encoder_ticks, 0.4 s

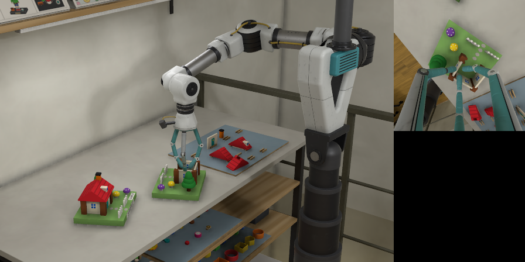R joints 92 -9 -110 74 -83 71 -42, 413 231 83, 0 0 -100, 57 -82 0, 17, tips 0 -15 199, 13 8 199, -13 8 199. Torso joints 400. Base. Camera -923 1676 1001, 62 -69 -37, -75 -66 0
3100,1941,794,2895,1107,2852,1568,17,0,-15,199,13,8,199,-13,8,199,400,0,0,2048

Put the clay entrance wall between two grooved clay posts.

3133,2088,807,2985,1109,2869,1371,17,0,-15,199,13,8,199,-13,8,199,400,0,0,2048
